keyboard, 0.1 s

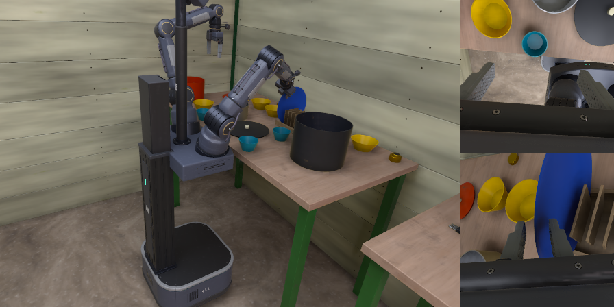R 349 484 1807, 15 64 76, 75 43 -51, 30. L -75 289 1872, 0 100 0, 54 0 -84, 110. Base. Camera 681, 3 44 90, 100 -6 0

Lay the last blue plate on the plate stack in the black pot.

R> x30
